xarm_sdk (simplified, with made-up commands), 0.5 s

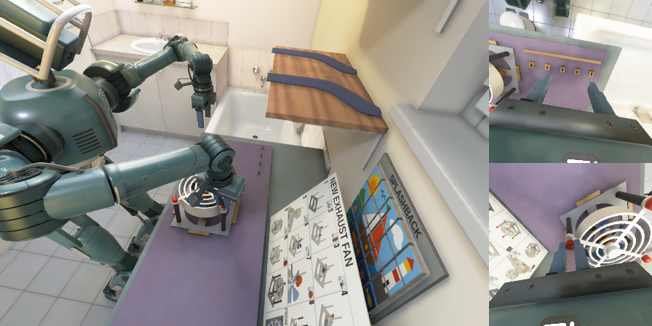R 540 -128 158, 5 17 -98, -97 25 0, 15. L 386 231 188, 1 1 -100, 6 100 1, 70. Base. Camera 622 -532 675, -6 75 -66, 99 15 7
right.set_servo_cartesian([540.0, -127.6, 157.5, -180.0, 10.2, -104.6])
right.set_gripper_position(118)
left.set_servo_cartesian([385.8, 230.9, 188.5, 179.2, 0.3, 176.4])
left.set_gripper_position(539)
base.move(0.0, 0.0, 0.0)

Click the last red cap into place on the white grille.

right.set_servo_cartesian([540.1, -127.3, 144.4, -179.9, 10.3, -104.6])
right.set_gripper_position(1)
